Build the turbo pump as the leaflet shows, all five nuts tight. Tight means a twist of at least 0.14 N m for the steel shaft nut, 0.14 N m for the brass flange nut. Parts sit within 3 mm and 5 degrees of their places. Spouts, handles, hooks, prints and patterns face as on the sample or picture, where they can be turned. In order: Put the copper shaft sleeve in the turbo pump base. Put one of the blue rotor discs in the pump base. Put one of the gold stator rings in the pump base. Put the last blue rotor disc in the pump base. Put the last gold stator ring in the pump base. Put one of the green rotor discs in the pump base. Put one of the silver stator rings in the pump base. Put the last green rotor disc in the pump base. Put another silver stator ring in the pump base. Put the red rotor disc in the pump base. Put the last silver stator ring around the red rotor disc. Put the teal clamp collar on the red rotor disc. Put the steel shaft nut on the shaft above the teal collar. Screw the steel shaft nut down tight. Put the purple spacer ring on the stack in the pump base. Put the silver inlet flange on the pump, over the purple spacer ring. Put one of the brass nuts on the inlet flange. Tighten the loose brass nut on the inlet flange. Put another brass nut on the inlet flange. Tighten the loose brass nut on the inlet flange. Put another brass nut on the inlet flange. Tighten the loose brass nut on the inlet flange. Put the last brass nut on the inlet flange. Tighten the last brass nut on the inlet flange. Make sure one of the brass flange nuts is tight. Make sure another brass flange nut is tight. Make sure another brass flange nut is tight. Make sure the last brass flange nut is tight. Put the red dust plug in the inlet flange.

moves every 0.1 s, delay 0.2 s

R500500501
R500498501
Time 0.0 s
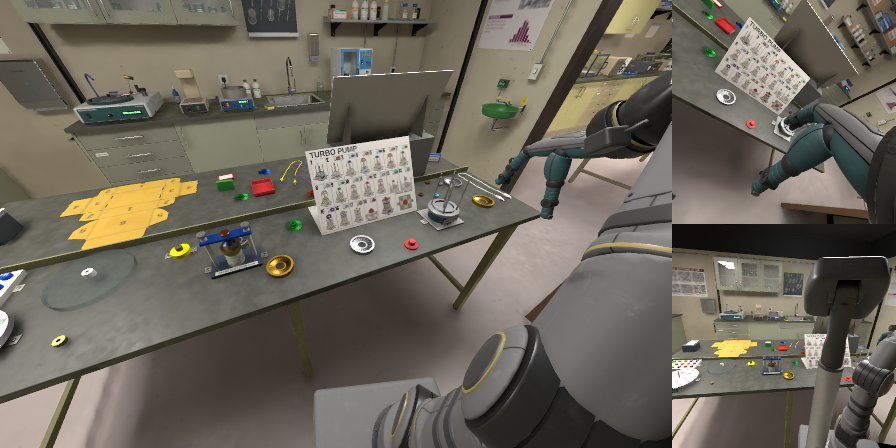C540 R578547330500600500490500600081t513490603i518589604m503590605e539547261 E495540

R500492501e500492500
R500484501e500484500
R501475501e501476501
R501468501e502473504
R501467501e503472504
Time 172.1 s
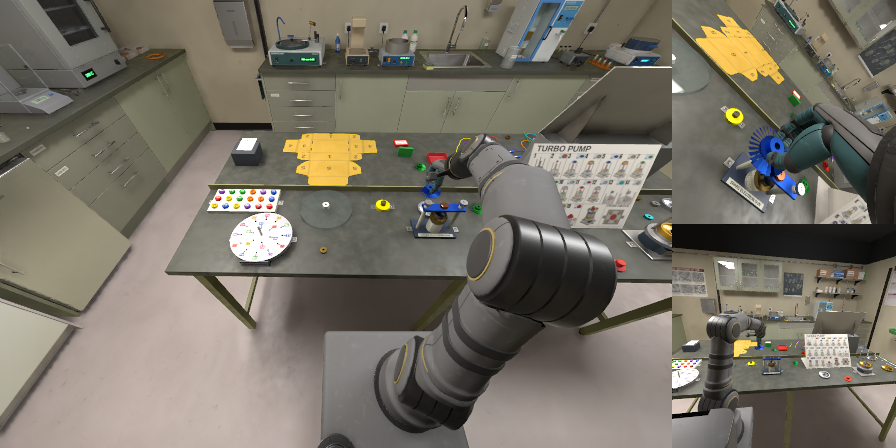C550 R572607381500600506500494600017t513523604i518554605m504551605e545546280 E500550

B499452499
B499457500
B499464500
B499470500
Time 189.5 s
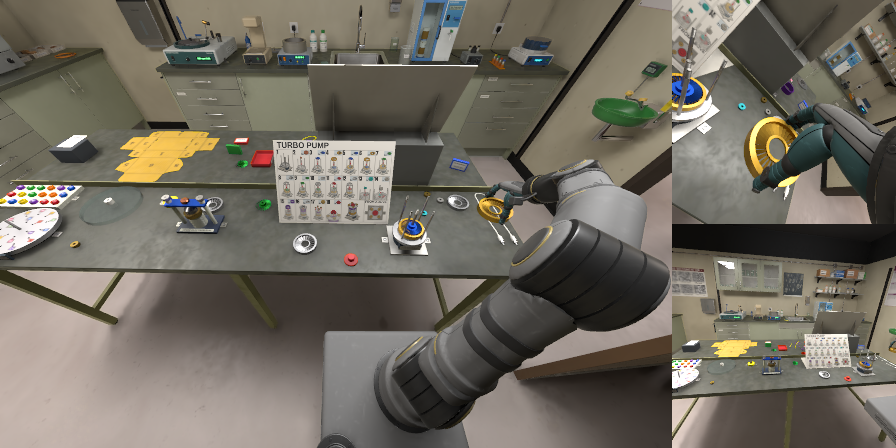C550 R614610363500600502502498600081t513492604i518586605m503586605e563550280 E500550

hold
hold
hold
B501503500
B504513499
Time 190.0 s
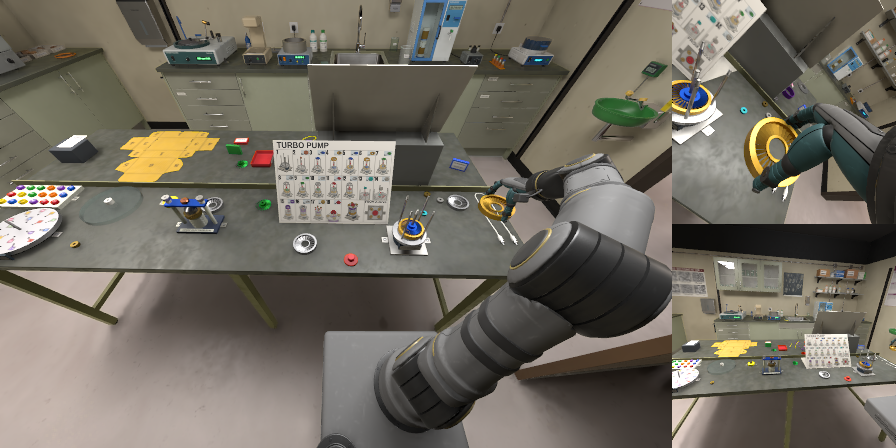C550 R612607362500600503500497600081t513492604i518586605m503586605e561549279 E500550

B509527498
R497499502 B514541498
B518551497
B520558496
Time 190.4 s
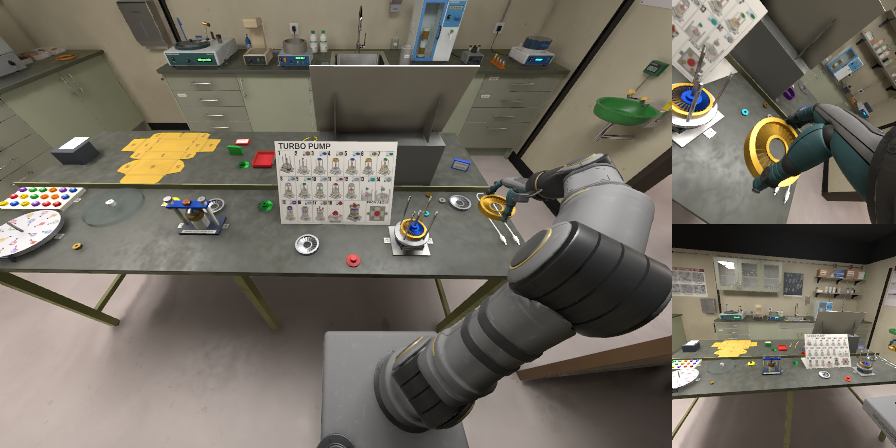C550 R612608362500600503500497600081t513492604i518586605m503586605e560549279 E500550

B521562496
B521561497
B519555497
B516546497
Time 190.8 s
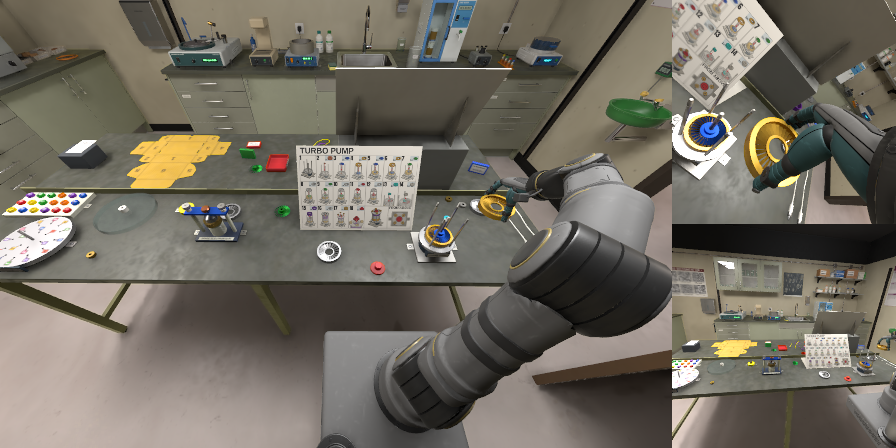C550 R612607362500600503500497600081t513492604i518586605m503586605e561549279 E500550

B512534497
B507520499
hold
hold
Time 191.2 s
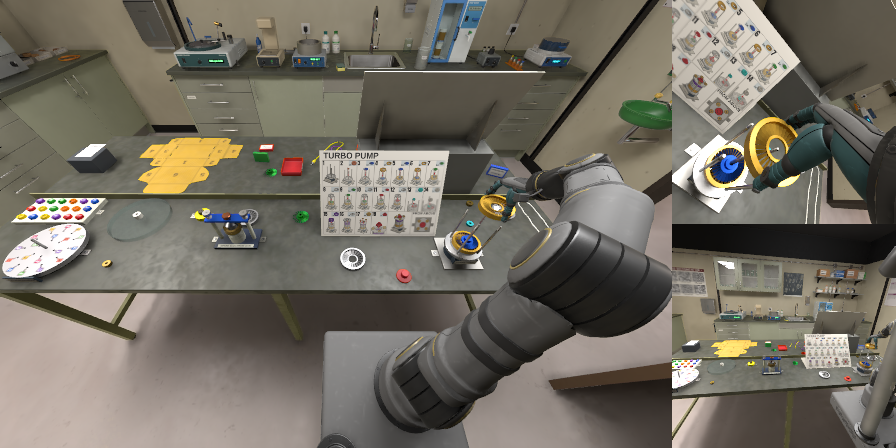C550 R613607362500600503500497600081t513492604i518586605m503586605e562549279 E500550

hold
hold
hold
R501506500
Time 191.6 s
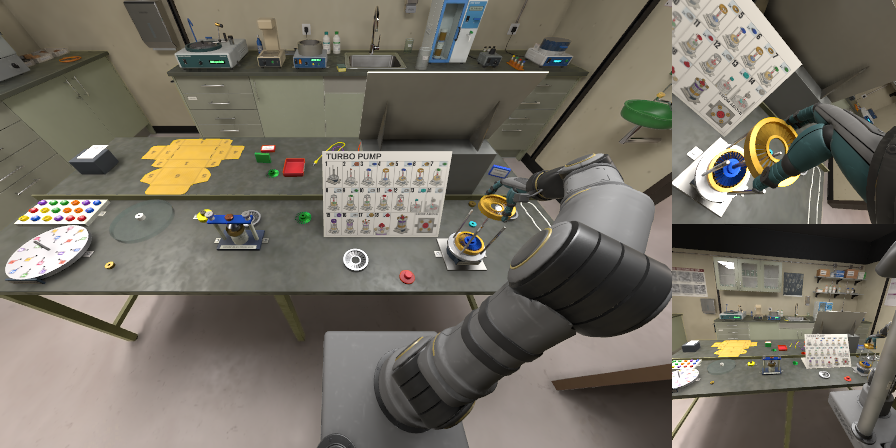C550 R612607362500600503500497600081t513492604i518586605m503586605e561549279 E500550

R503513499
R504519499499501500500
R503518500
R502513500
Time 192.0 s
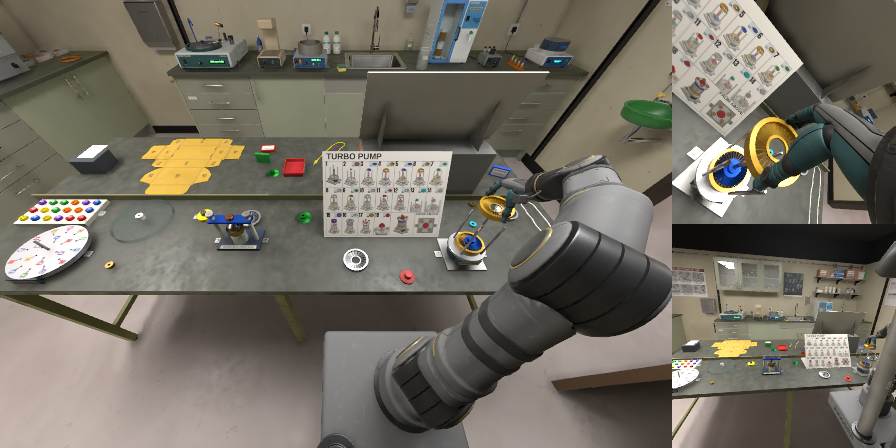C550 R613609362500600503500497600081t513492604i518586605m503586605e562549279 E500550

hold
Rt502523503i499487503
hold
hold
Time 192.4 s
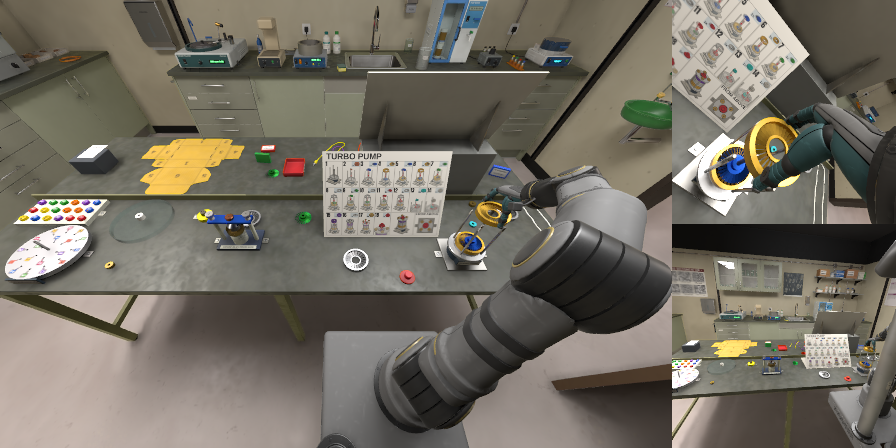C550 R613614361500600502501498600081t513492604i518586605m503586605e563550280 E500550

hold
hold
R499504501
R498509501
R498513501t499522503
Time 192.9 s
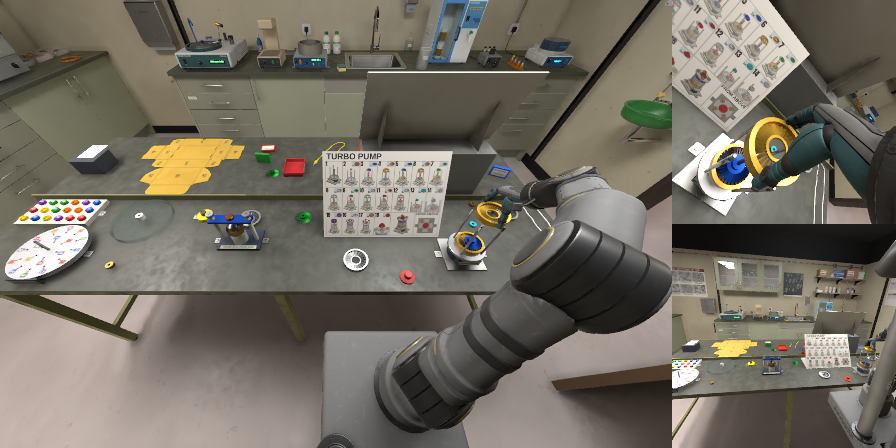C550 R613614361500600502501498600081t514493604i518587605m503586605e563550280 E500550

R498514501
R499516500
R500519500
R500525500
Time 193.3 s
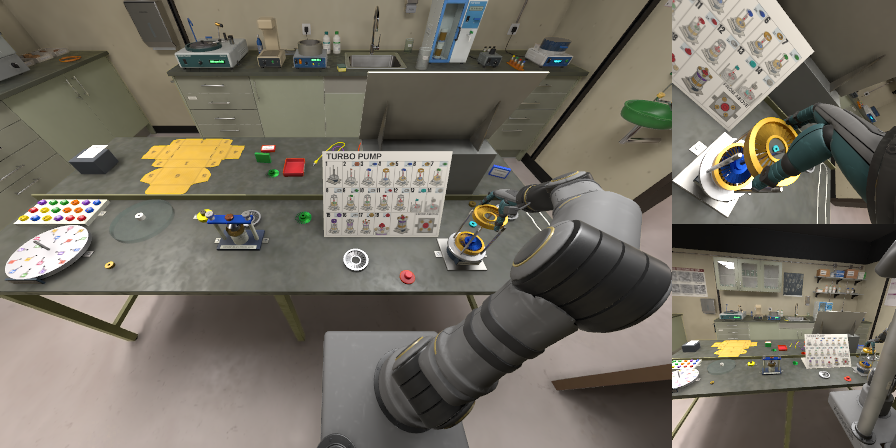C550 R613618362500600502501498600081t513492604i518587605m503586605e564550280 E500550

R500531501
R500536501
R500539500
R500540500
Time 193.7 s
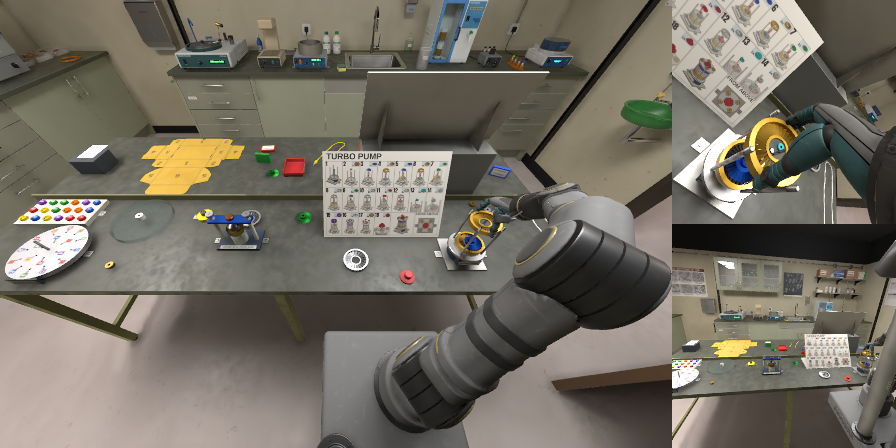C550 R613625362500600502501498600081t513492604i518587605m503586605e566551281 E500550

R500539500
R500532500
R499523500
R500513500
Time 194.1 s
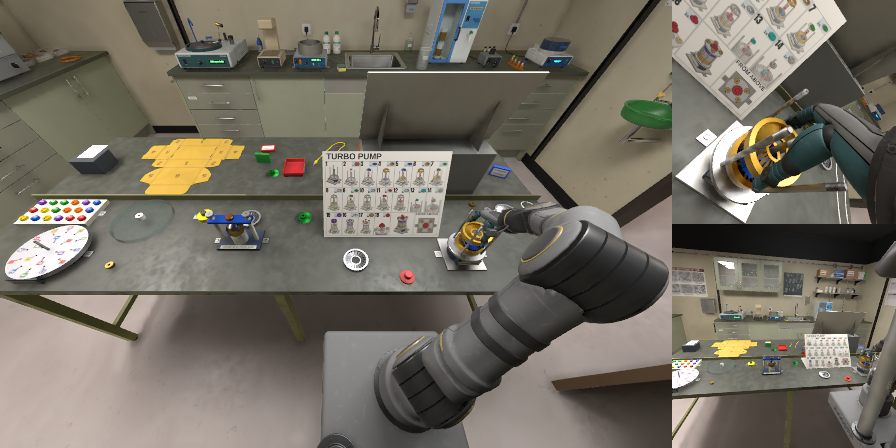C550 R613639362500600502501498600081t513492604i518587605m503586605e570554283 E500550

hold
hold
hold
hold
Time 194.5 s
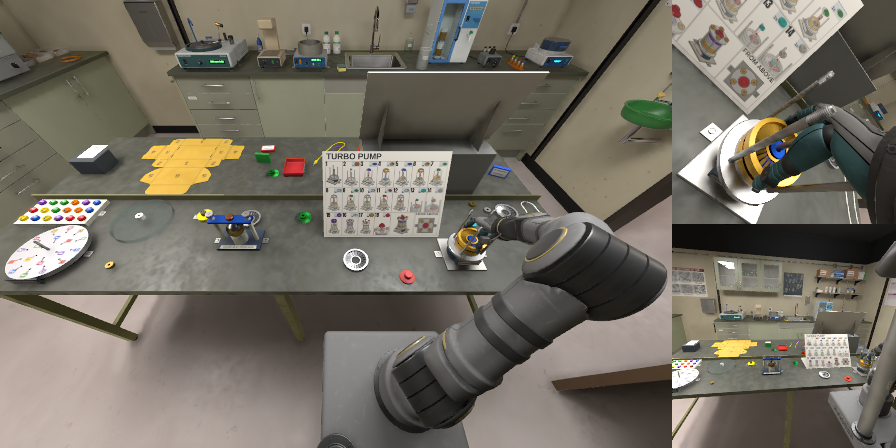C550 R613645361500600502501498600081t513492604i518587605m503586605e573556284 E500550

Rt499511503i500493502m500496501
Rt499500500i500499500m500499500
Rt500499500i500501500m500501500
Rt501499500i500502500m500502500
Rt501500500i500503499m500503500
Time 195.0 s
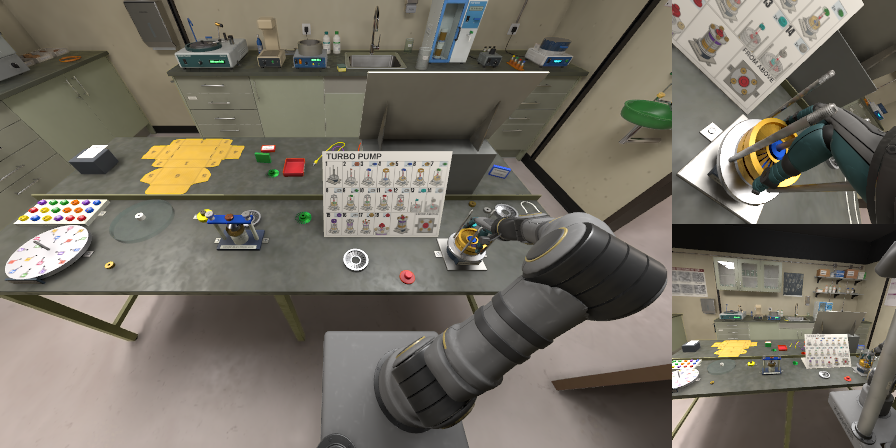C550 R613645362500600502501498600081t512490603i518587605m503586605e573556284 E500550

Rt500498499i500504498m500503499
Rt500494497i500506497m500506497
Rt500495498i500503498m500505498
Ri500504498
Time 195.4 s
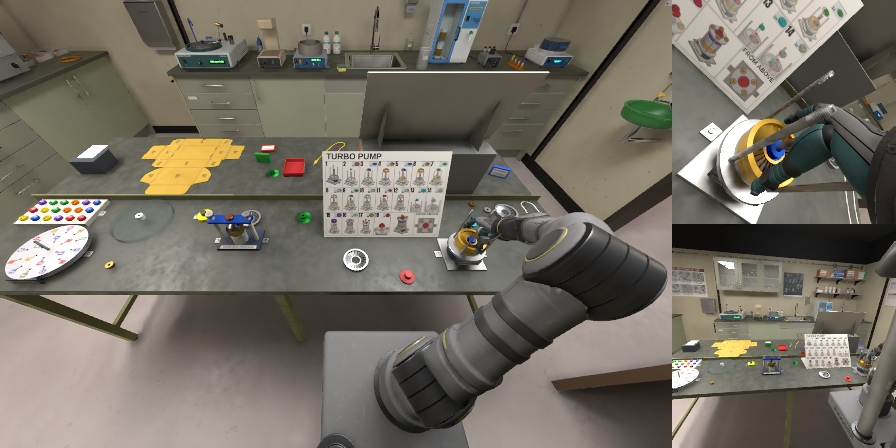C550 R613645362500600502501498600081t513489603i518590604m503590605e573556284 E500550

Rt501499500
Rt500500499
hold
hold
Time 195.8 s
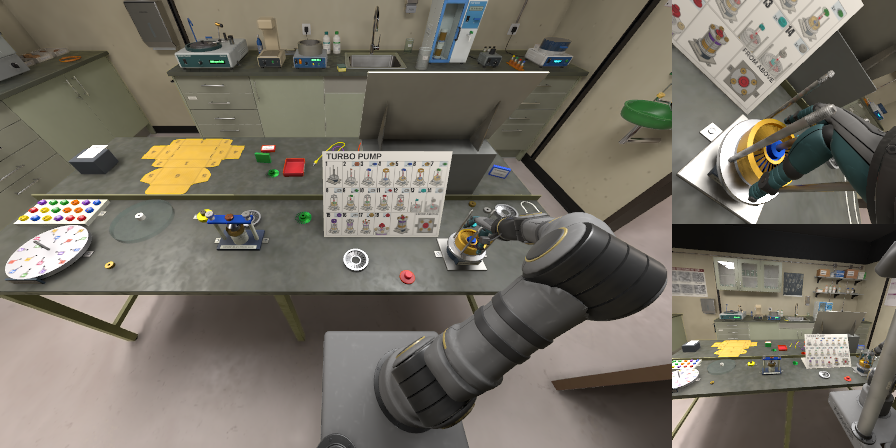C550 R613645362500600502501498600081t514485601i518590604m503594603e573556285 E500550

Rt499500500
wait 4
R500494500
R500483500
R500467501
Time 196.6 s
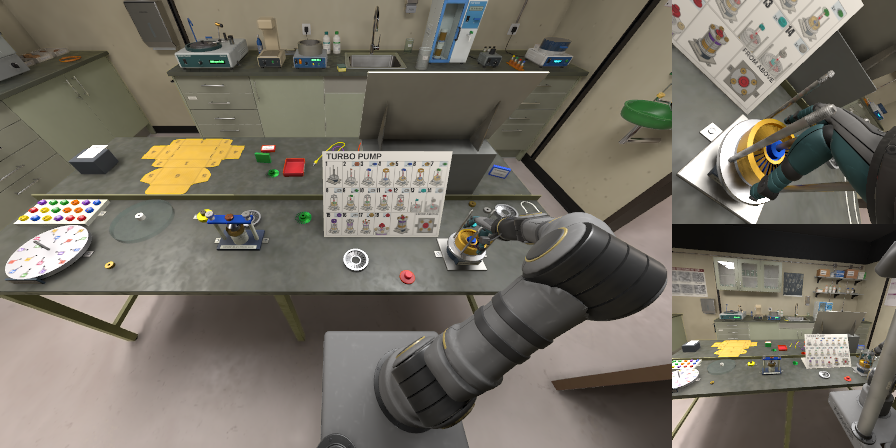C550 R613645362500600502501498600081t513485601i518590604m503594603e573556285 E500550

R499452501
R500442501i500503498
R500437500i500503498
R500442500i500503498
